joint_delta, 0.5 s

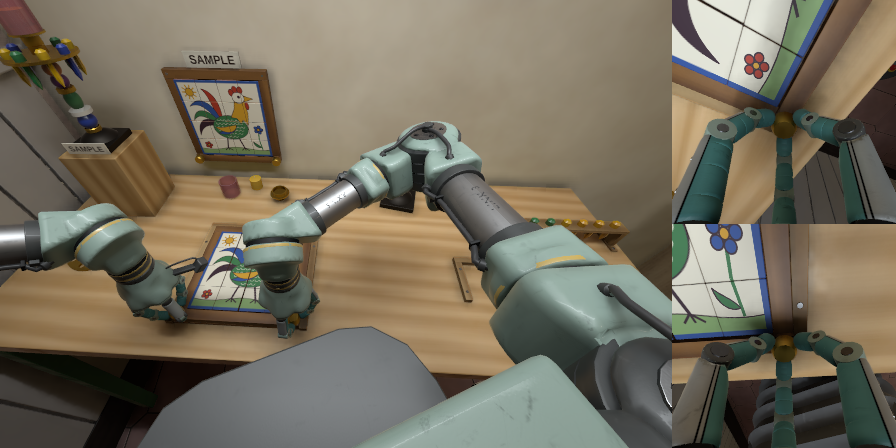R joints 85 18 -102 123 -131 97 45, 352 -32 38, 0 0 -100, -85 -52 0, 23, tips 0 -19 147, 18 10 147, -16 9 147. L joints 102 36 -125 112 -111 72 -95, 453 191 38, 0 0 -100, -85 -53 0, 23, tips 0 19 148, 17 -9 147, -17 -9 148. Torso joints 297. Base. Head -21 47. Camera 100 -28 571, 63 -25 -73, -36 -93 0

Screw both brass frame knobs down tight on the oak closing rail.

R485504517501484522591483t500521487i473486481m526485481 L506498489500510488391483t500476486i474515480m527515480 B500500500
